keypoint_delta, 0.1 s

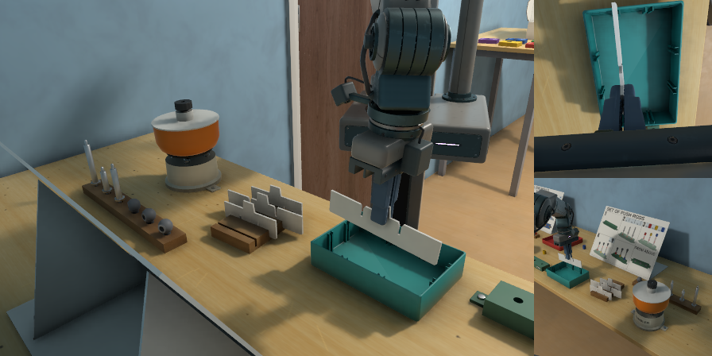R 139 302 512, -6 100 6, 73 0 69, 2. Camera 410, -2 43 90, 100 5 0

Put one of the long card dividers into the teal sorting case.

R497514501504500503497500497
